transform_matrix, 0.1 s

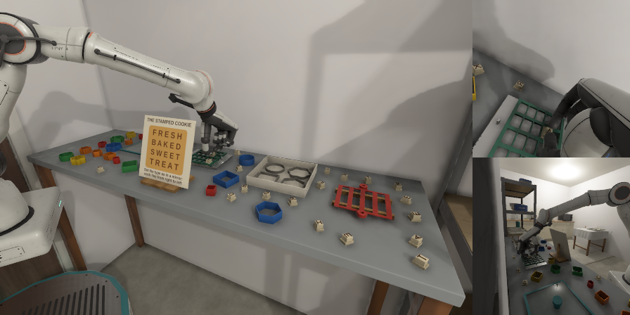R 727 -13 845, -11 5 -99, 87 49 -7, 1, tips 24 50 155, 26 82 157, 9 64 89, -14 61 79, -31 59 72. Base. Camera 434 -803 1189, 41 82 -39, 89 -45 -2
matrix: -0.487 0.866 -0.110 0.727 0.868 0.494 0.046 -0.013 0.094 -0.074 -0.993 0.845; gripper: 0.001; thumb: 0.024 0.050 0.155; index: 0.026 0.082 0.157; middle: 0.009 0.064 0.089; ring: -0.014 0.061 0.079; little: -0.031 0.059 0.072
base: 0.000 0.000 0.000

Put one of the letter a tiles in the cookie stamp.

matrix: -0.487 0.866 -0.111 0.728 0.868 0.494 0.045 -0.013 0.094 -0.075 -0.993 0.857; gripper: 0.004; thumb: 0.024 0.048 0.155; index: 0.026 0.084 0.157; ring: -0.014 0.061 0.080; little: -0.030 0.059 0.073
